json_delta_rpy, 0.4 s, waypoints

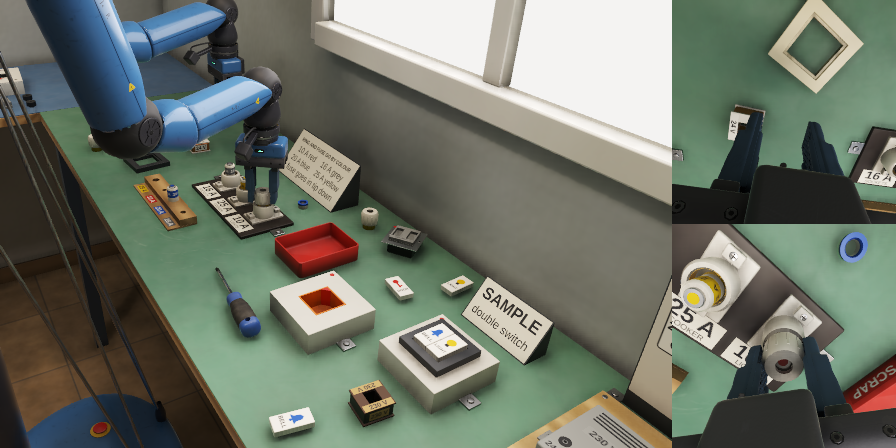R 453 -24 60, 0 0 -100, 79 -61 0, 34. L 534 337 122, 0 0 -100, -1 -100 0, 38. Base. Camera -29 -1013 635, 48 72 -50, 84 -54 4

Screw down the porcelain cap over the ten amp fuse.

{"right": {"position": {"x": 0.9, "y": -0.4, "z": 0.7}, "rotation": {"roll": 0.0, "pitch": 0.0, "yaw": -24.4}, "grip": 0.00}, "left": {"position": {"x": 0.1, "y": -0.1, "z": 0.0}}, "base": {"forward": 0.0, "left": -0.1, "turn_left": 0.0}}
